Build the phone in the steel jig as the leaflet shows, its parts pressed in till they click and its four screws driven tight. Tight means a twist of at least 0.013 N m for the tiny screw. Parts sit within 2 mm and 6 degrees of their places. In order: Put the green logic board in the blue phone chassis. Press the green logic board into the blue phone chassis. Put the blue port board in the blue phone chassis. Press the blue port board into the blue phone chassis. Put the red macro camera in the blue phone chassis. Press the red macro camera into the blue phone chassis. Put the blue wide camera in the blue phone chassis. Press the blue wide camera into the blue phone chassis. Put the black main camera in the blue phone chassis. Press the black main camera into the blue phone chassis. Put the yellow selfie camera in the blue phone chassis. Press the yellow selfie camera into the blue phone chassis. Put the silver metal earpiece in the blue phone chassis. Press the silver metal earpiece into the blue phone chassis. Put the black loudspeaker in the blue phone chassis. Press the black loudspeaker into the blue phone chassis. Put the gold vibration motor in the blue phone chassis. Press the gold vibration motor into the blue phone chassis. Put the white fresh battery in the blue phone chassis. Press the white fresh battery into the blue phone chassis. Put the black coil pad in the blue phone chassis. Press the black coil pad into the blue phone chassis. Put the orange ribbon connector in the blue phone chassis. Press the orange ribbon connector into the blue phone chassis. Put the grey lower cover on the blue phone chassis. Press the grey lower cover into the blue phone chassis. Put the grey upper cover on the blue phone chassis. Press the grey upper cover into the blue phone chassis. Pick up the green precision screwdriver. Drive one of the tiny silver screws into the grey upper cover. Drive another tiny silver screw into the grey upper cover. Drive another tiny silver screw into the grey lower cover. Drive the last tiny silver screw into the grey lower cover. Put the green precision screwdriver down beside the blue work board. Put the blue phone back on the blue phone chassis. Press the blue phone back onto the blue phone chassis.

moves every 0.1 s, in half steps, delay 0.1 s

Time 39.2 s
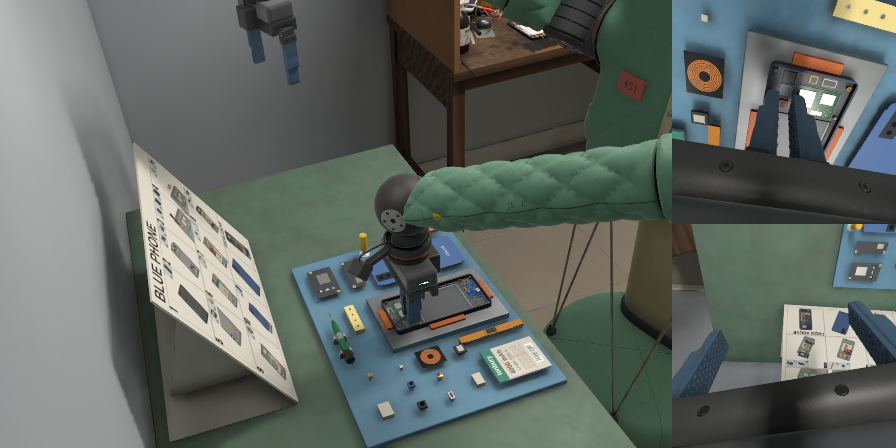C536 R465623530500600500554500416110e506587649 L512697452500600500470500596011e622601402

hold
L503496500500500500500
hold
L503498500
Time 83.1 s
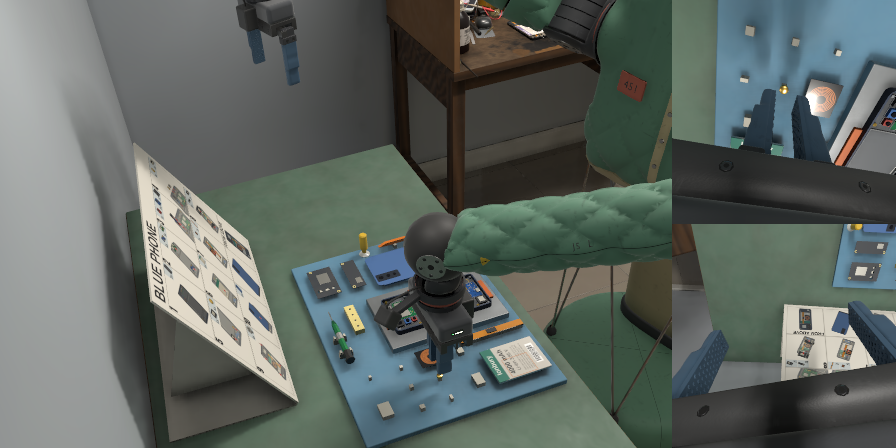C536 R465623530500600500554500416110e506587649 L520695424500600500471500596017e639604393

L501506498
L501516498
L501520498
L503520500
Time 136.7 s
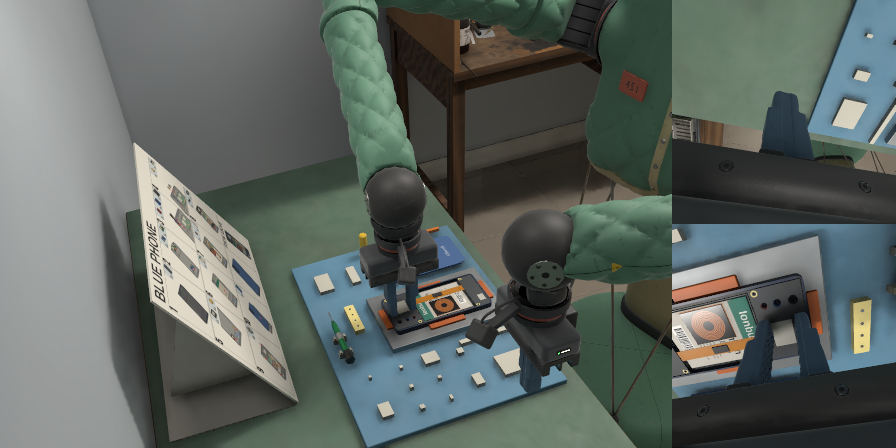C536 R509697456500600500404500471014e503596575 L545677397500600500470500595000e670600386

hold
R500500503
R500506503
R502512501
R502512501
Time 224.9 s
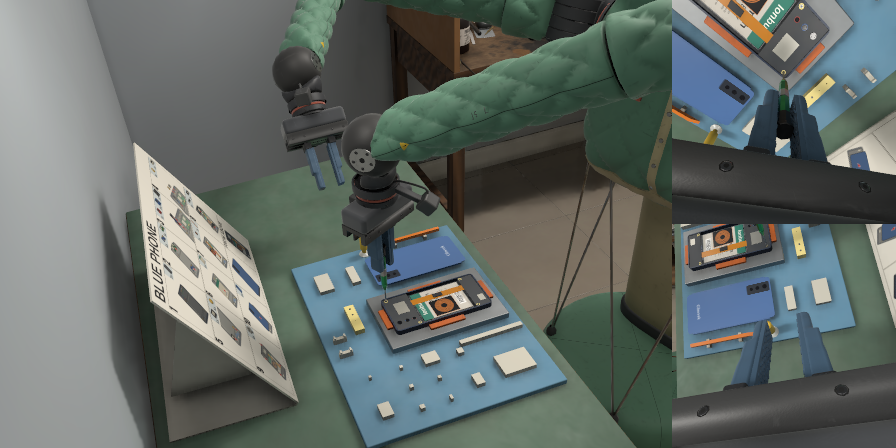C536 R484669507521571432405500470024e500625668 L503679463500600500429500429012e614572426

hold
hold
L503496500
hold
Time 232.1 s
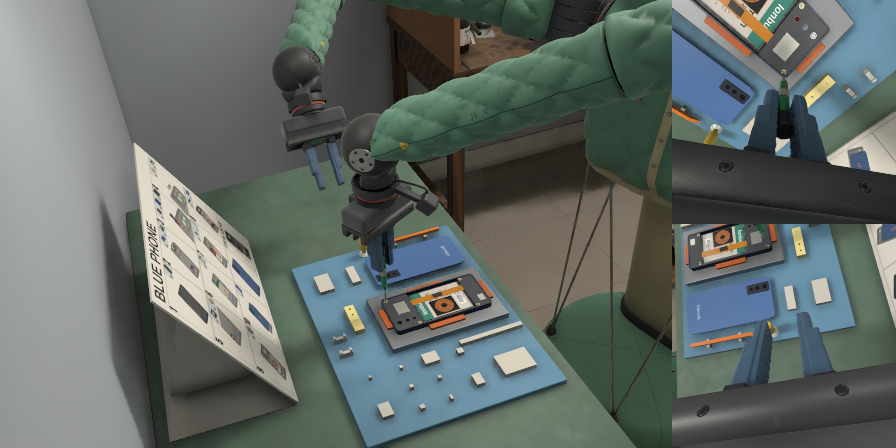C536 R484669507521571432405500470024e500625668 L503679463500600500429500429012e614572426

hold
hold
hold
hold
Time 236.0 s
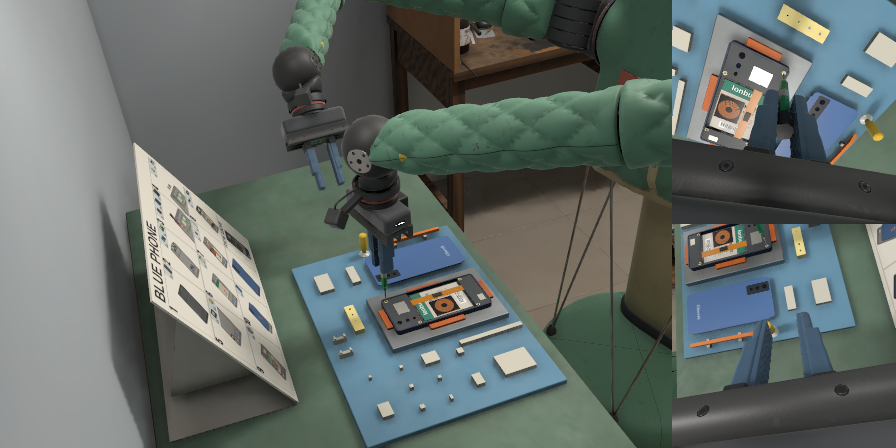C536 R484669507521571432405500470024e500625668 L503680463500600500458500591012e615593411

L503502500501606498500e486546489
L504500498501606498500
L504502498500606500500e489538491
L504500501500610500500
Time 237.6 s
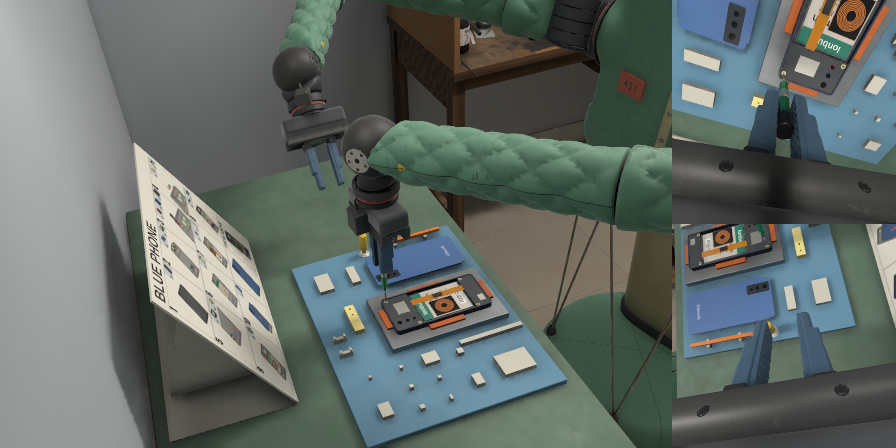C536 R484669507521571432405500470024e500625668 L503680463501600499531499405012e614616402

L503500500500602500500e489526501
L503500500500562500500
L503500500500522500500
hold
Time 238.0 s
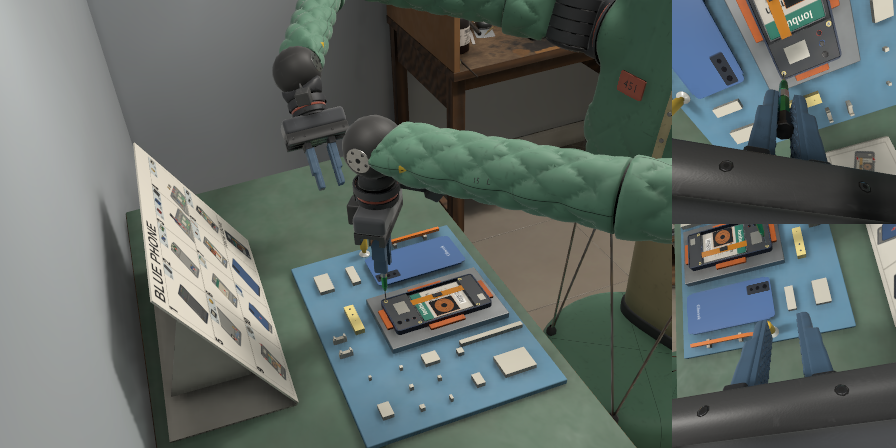C536 R484669507521571432405500470024e500625668 L503680463500600500466500406012e614619402

hold
L503494500
L503490500500498500500
L503490500500484500500
L503492500500466500500
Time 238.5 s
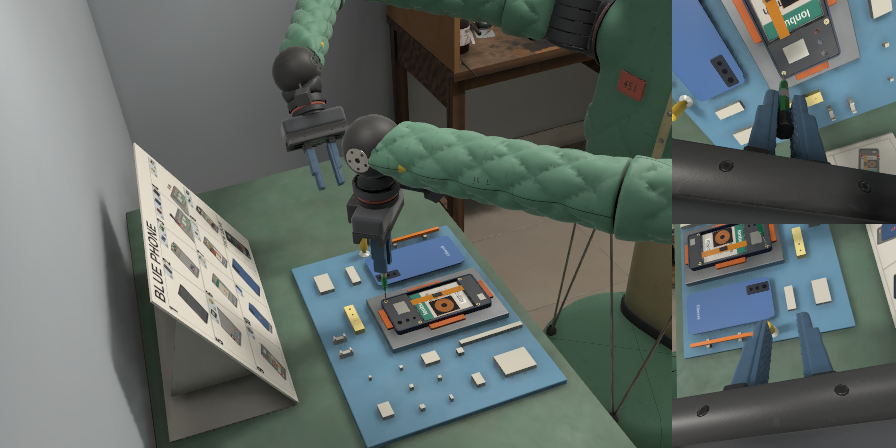C536 R484669507521571432405500470024e500625668 L503679463500600500465500406012e614619402

L503496500500436500500e491492508
L503498500500410500500
L503496500499398502500e490490510
L503496500499398502500
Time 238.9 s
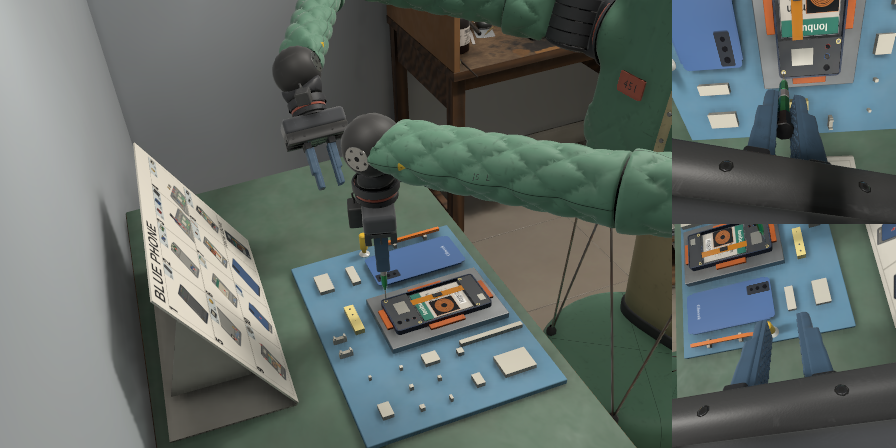C536 R484669507521571432405500470024e500625668 L503679463501600500510500400012e614617402

L503496500500398500500e490490510
L503496500500396500500
L503496500500398500500e493486509
L503498500500400500500
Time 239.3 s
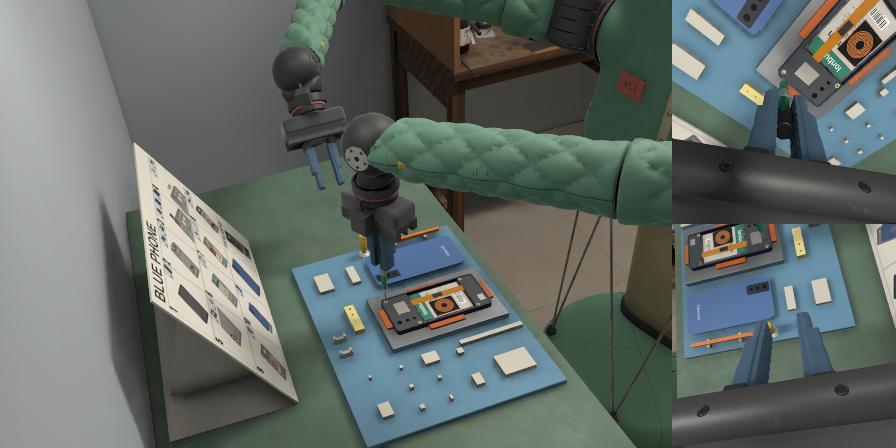C536 R484669507521571432405500470024e500625668 L503679463501600500578499437012e614613403

L503496500500398500500e491486511
L504496498499398502500
L503494500499396502500e490484513
L503498500500398500500
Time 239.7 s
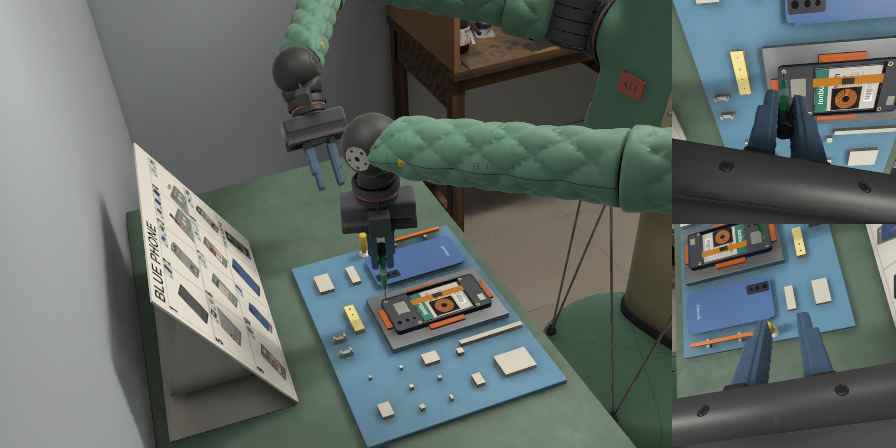C536 R484669507521571432405500470024e500625668 L503679463500600500600500509012e615608405

L503496500500398500500e485484516
L503498500500398500500
L503496500500398500500e488482516
L503498500500396500500
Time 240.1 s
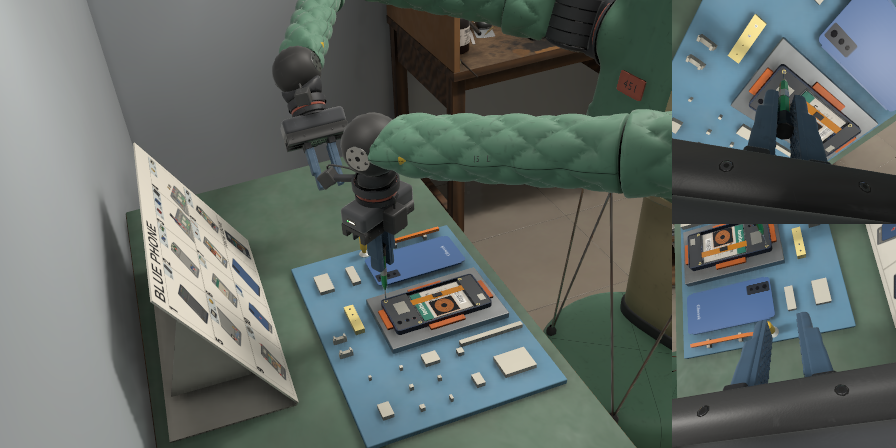C536 R484669507521571432405500470024e500625668 L503679463501600500565500576012e615602407

L503496500499398502500e489480517
L503496500499396502500
L503496500502398501500e488478519
L503496500502396501500
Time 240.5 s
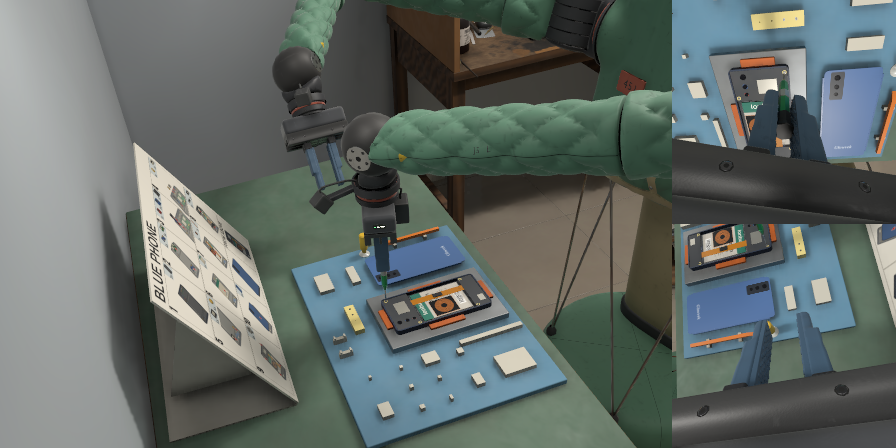C536 R484669507521571432405500470024e500625668 L503679463500600499491501600012e615596409

L503496500500398500500e486480522
L503498500500396500500
L503496500500398500500e485476526
L504494498500398500500
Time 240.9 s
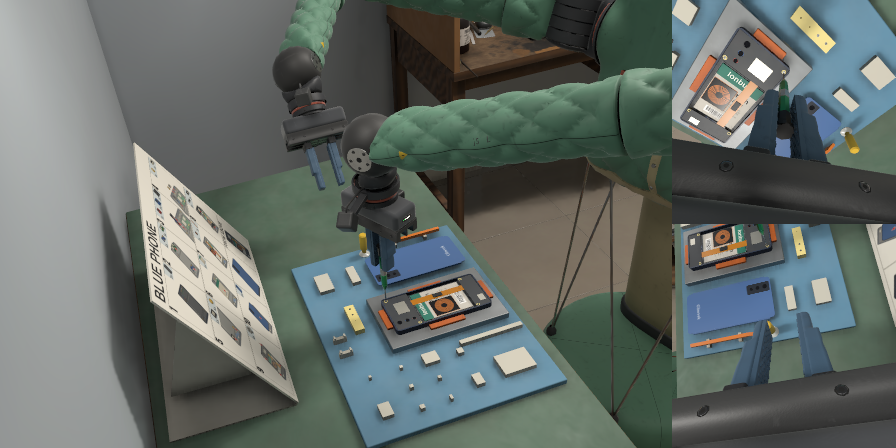C536 R484669507521571432405500470024e500625668 L503679463500600500423500564012e615589413

L503496500499398502500e484472530
L503498500499398502500
L503496500500398500500e481472534
L503496500500398500500
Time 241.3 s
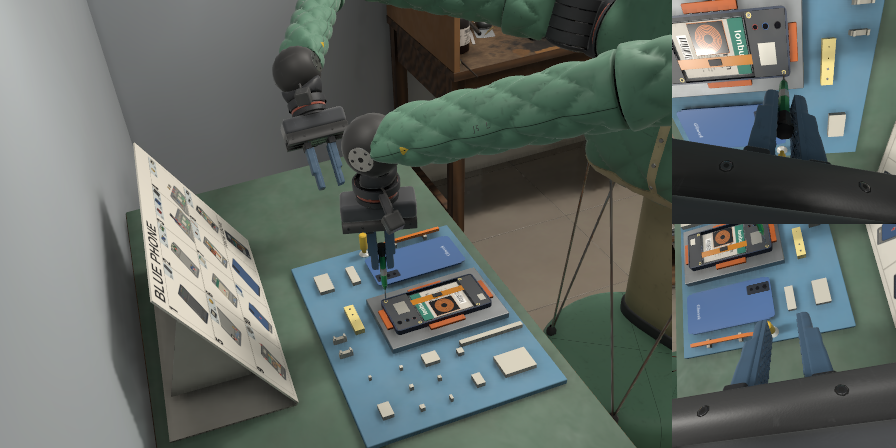C536 R484669507521571432405500470024e500625668 L503679463500600500400500491012e615580419

L503496500500396500500e481470541
L504498498500404500500
L503494500499440502500
hold
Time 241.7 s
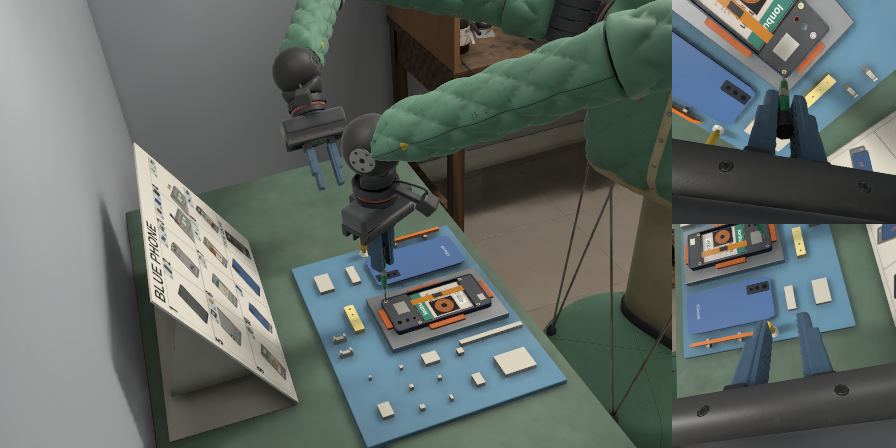C536 R484669507521571432405500470024e500625668 L503679463500600500434500425012e614571427

L503498500500498500500
hold
hold
hold
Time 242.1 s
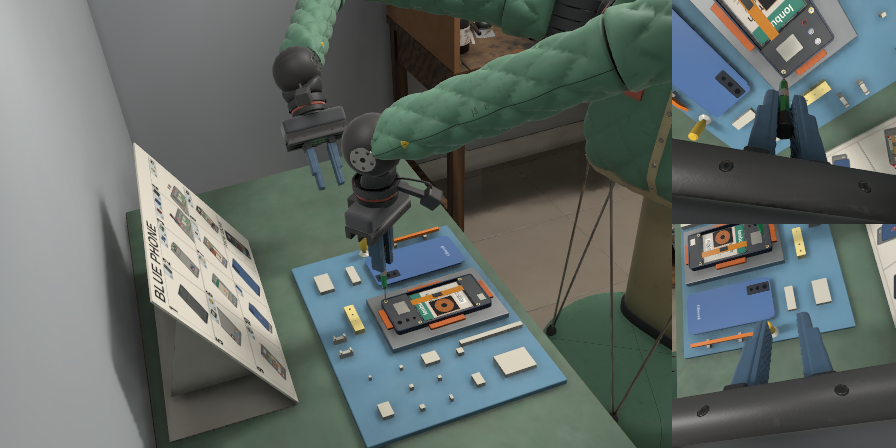C536 R484669507521571432405500470024e500625667 L503679463500600500441500419012e614570428

hold
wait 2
L504498501
L504500501
L503502500
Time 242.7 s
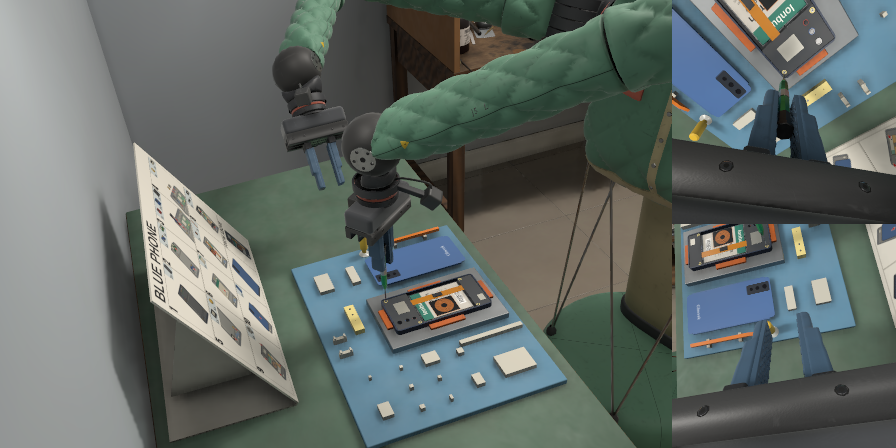C536 R484669507521571432405500470024e500625668 L503679463500600500441500419012e614570428

L503502500
hold
hold
L503494500
L503490500
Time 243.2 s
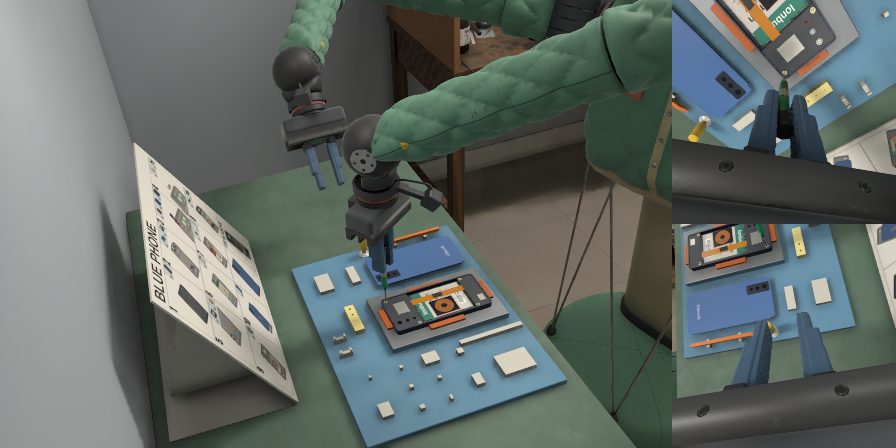C536 R484669507521571432405500470024e500625668 L503680463500600500441500419012e613570428

hold
hold
hold
L503500500
L504502498
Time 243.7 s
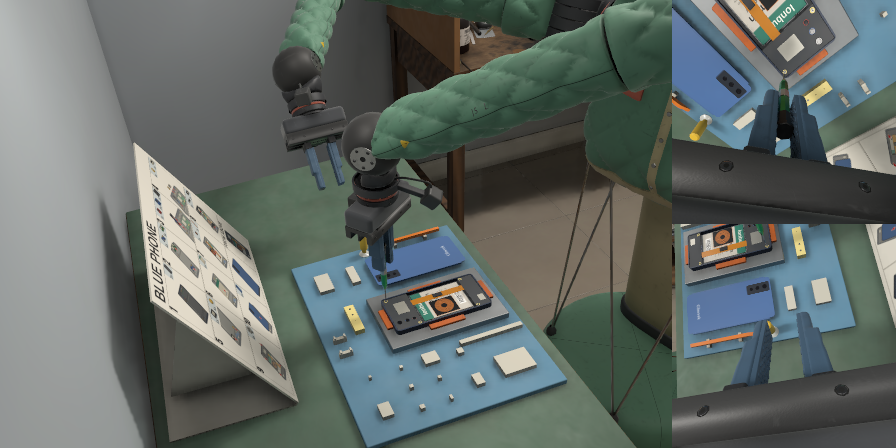C536 R484669507521571432405500470024e500625668 L503679463500600500441500419012e614570428

L504502498
hold
L503498500
hold
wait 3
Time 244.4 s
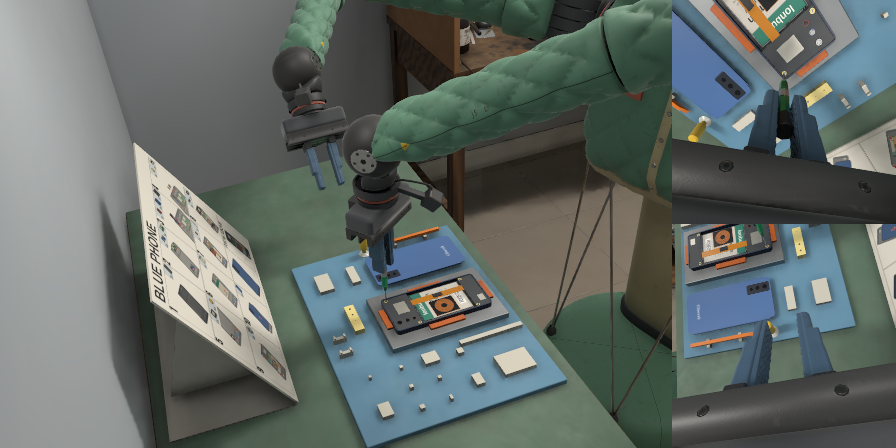C536 R484669507521571432405500470024e500625668 L503680463500600500441500419012e613571428

L502498497
hold
L503500500
hold
hold
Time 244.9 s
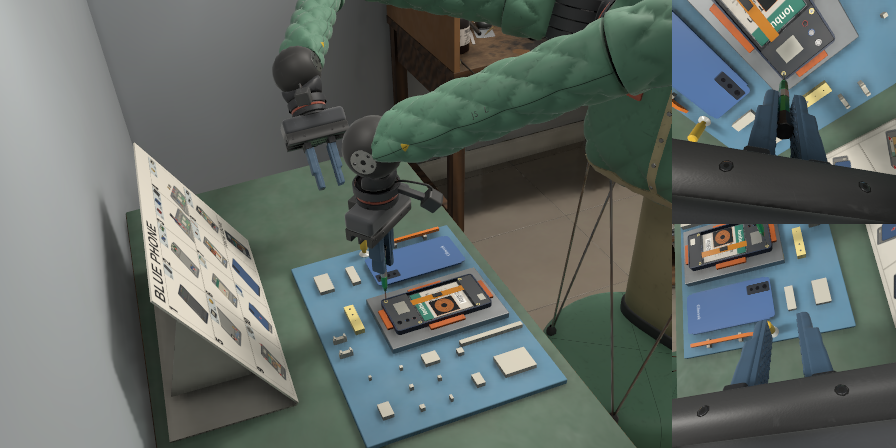C536 R484669507521571432405500470024e500625668 L503680463500600500441500419012e613571427

L502498501
hold
L503498500
L504496498
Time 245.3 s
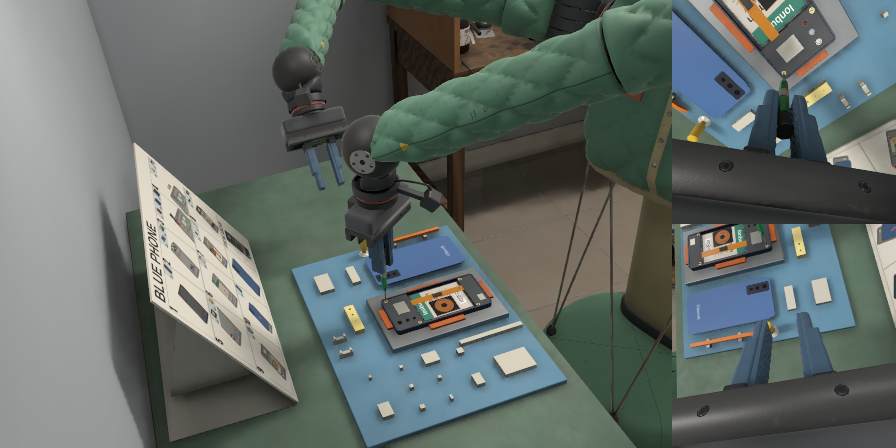C536 R484669507521571432405500470024e500625668 L503680463500600500441500419012e613571428

hold
L501496498
L503498500
L504498501
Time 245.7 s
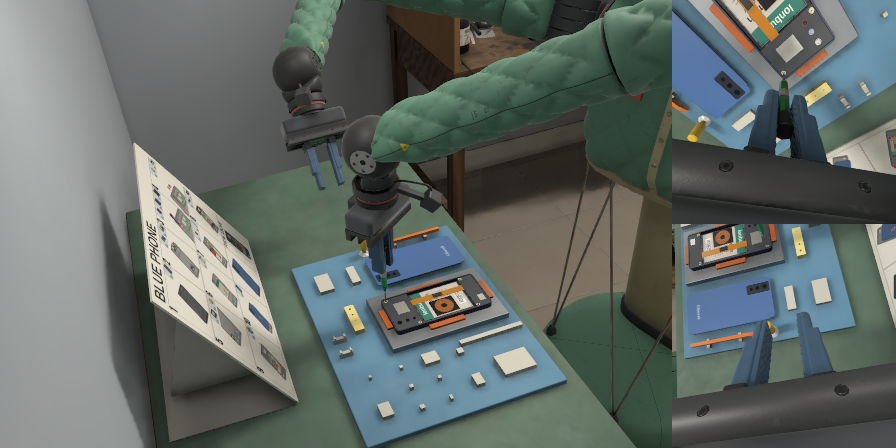C536 R484669507521571432405500470024e500625668 L503680463500600500441500419012e613571427

hold
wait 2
L502498501
hold
L503498500
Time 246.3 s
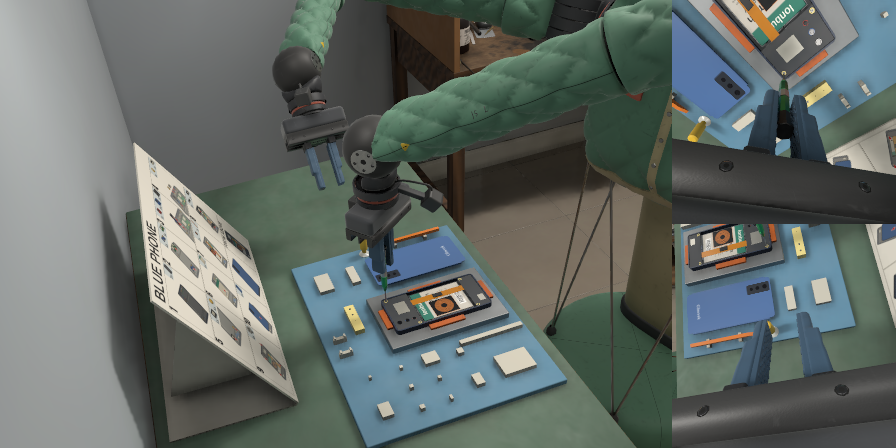C536 R484669507521571432405500470024e500625668 L503680463500600500441500419012e613571428

hold
hold
L504500498
L504502498500502500500
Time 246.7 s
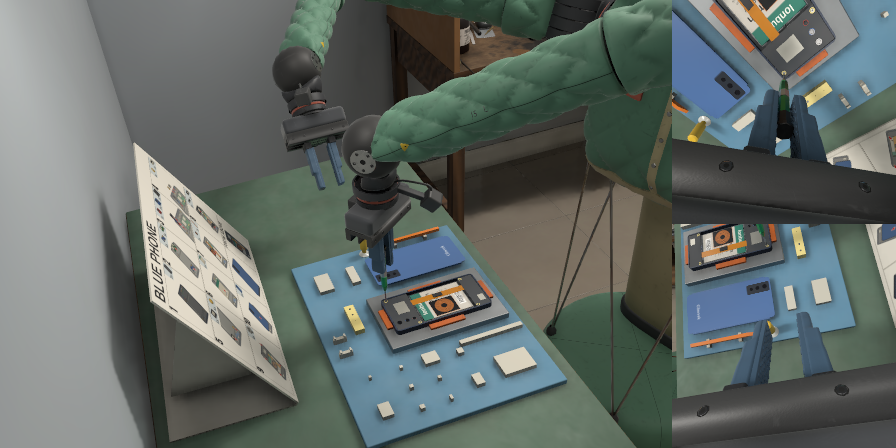C536 R484669507521571432405500470024e500625668 L503680463500600500441500419012e613571428

L504504498500518500500e484520498
L504502498500540500500
L504502498500570500500e487544475
L504504498500596500500
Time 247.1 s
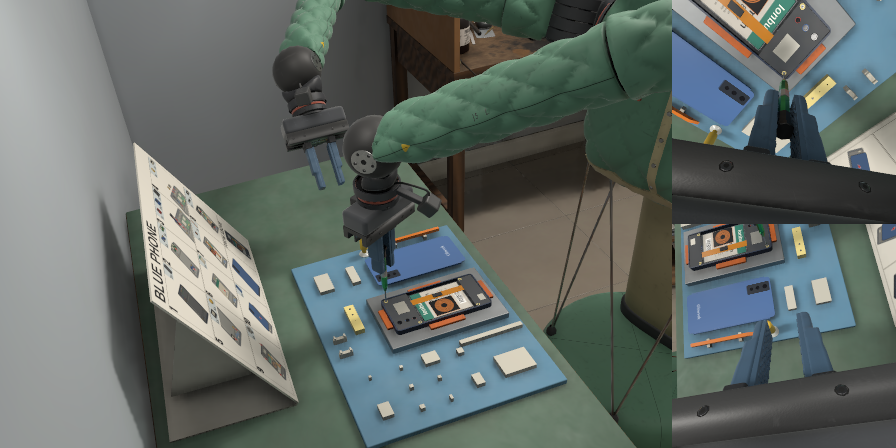C536 R484669507521571432405500470024e500625667 L503680463500600500425500434012e614572426

L504502498500608500500e487560465
L503502500501608498500
L503502500501608498500e485556473
L503502500500610500500
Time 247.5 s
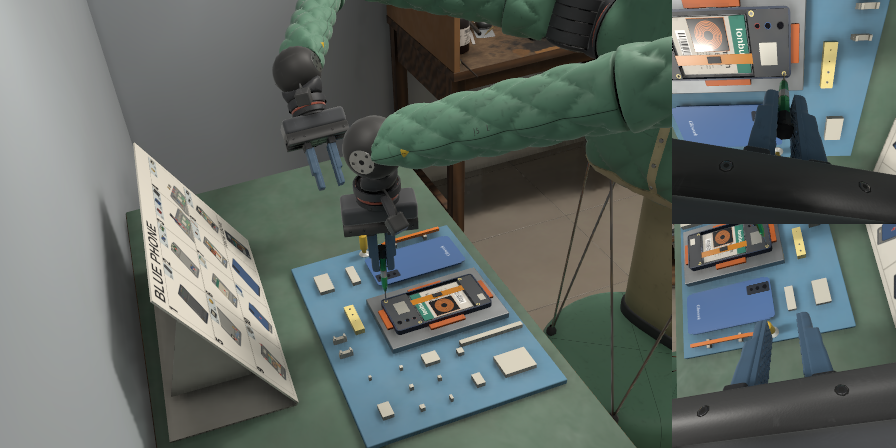C536 R484669507521571432405500470024e500625667 L503680463500600500400500506012e614581418

L503502500500608500500e487552477
L504502498500608500500
L503502500500608500500e486552482
L504502498500608500500
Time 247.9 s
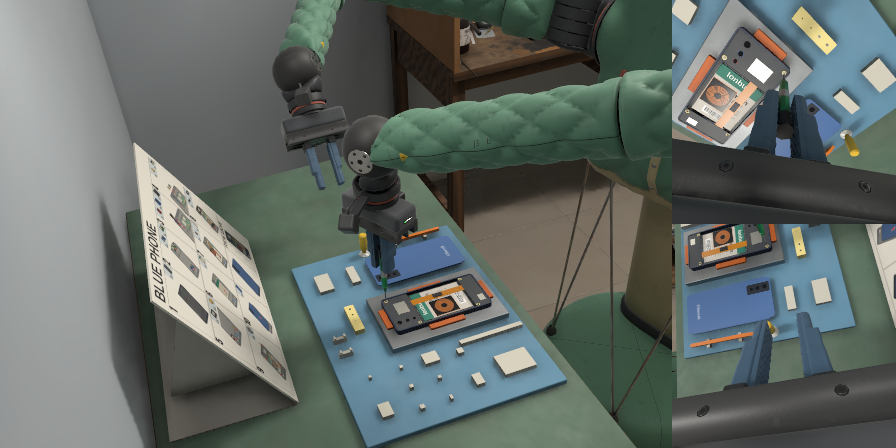C536 R484669507521571432405500470024e500625668 L503680463500600500437500577012e615590413

L504502498501606498500e486546486
L504502498501608498500
L503502500500610500500e485544490
L503502500500606500500
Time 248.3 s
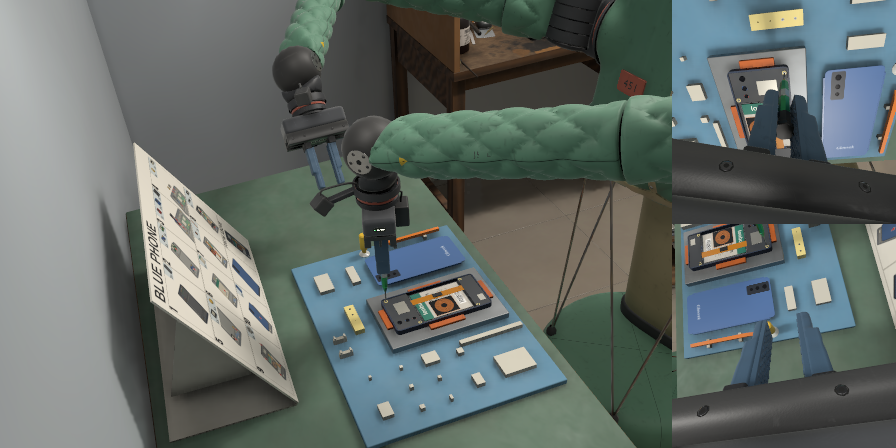C536 R484669507521571432405500470024e500625668 L503680463500600500513500599012e615598408

L503502500500606500500e485540493
L504502498500608500500
L503502500500608500500e487538495
L503502500500606500500
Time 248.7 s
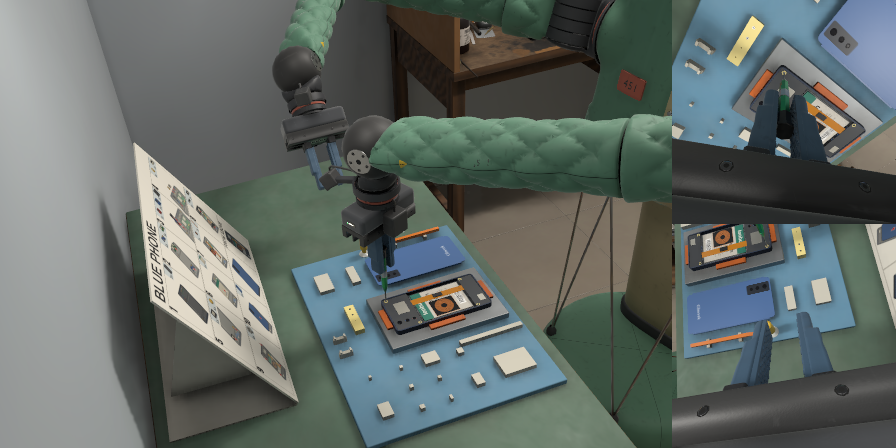C536 R484669507521571432405500470024e500625668 L503680463500600500580500560012e615604406

L503502500500610500500e488536496
L504502498501610498500
L504502498501606498500e487534497
L504502498500606500500
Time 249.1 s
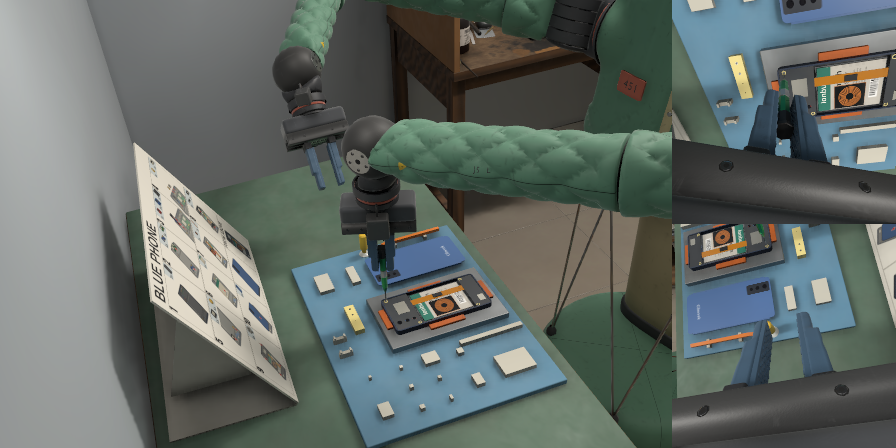C536 R484669507521571432405500470024e500625668 L503680463501600500598499482012e614610404

L504502501500608500500e488532499
L503502500500608500500
L503502500500610500500e487530500
L504502498501608498500
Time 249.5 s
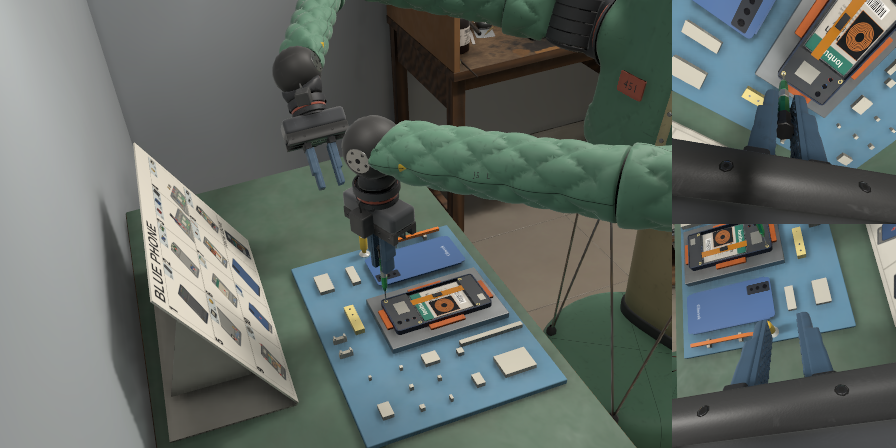C536 R484669507521571432405500470024e500625668 L503680463500600499554499416012e614615403

L504502498500606500500e490526500
L504502498500602500500
L503502500500564500500
hold
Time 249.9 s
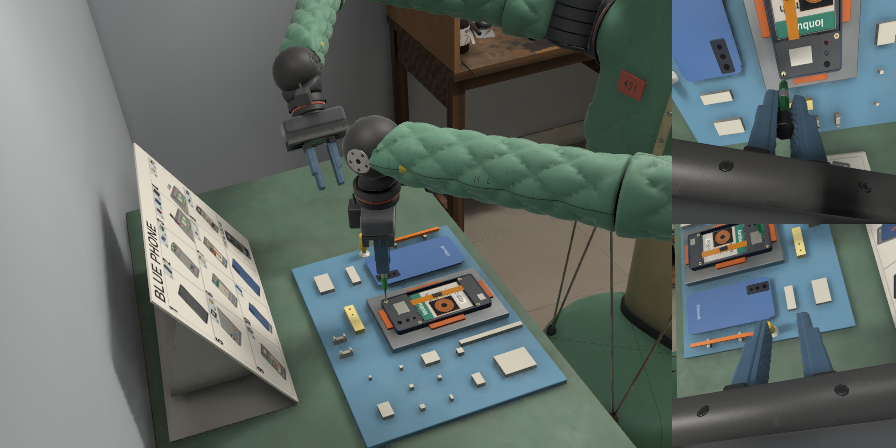C536 R484669507521571432405500470024e500625668 L503680463500600499483499401012e614618402

L503502500501504498500
hold
hold
L503496500
L503490500500498500500
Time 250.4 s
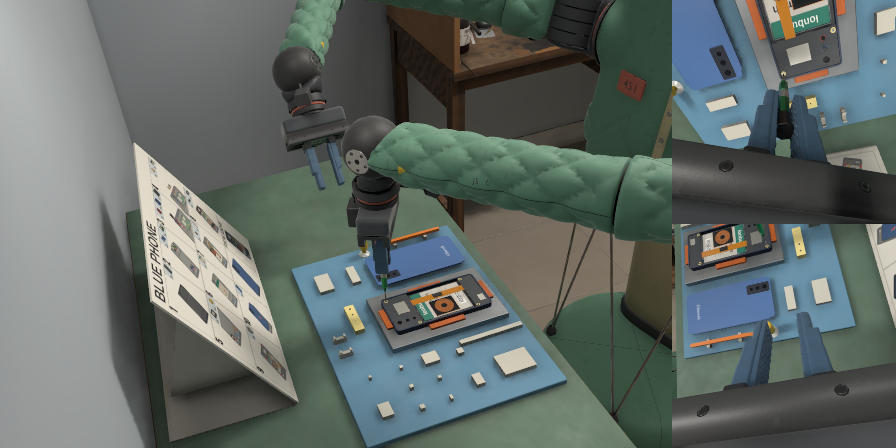C536 R484669507521571432405500470024e500625668 L503680463501600500479500402012e614619402

L503490500500484500500e493498505
L503492500499466502500e492494507
L503492500499434502500e491492508
L504494498500406500500e491492508
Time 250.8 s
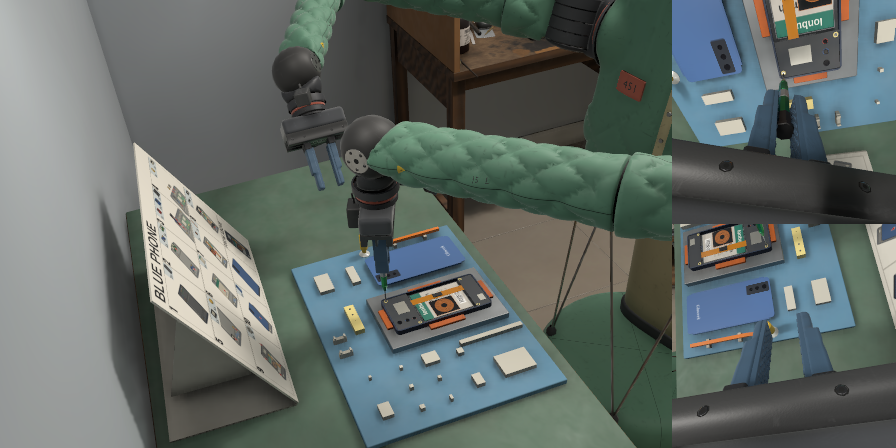C536 R484669507521571432405500470024e500625668 L503679463501600500492500400012e614617402

L504496498500392500500
L503498500499394502500e490492510
L503498500499392502500e489488511
L503496500500392500500e489486511
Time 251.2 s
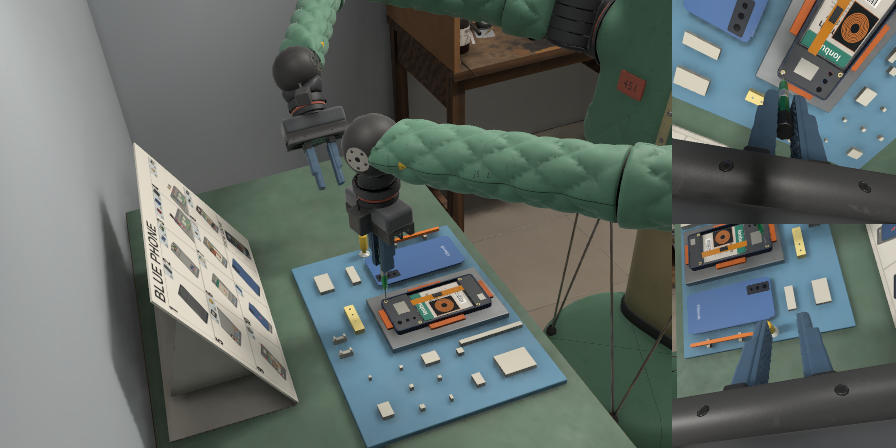C536 R484669507521571432405500470024e500625668 L503679463500600500563500422012e614614403

L503496500500390500500
L503498500500390500500e490486513
L503498500500392500500
L503496500499390502500e489482514
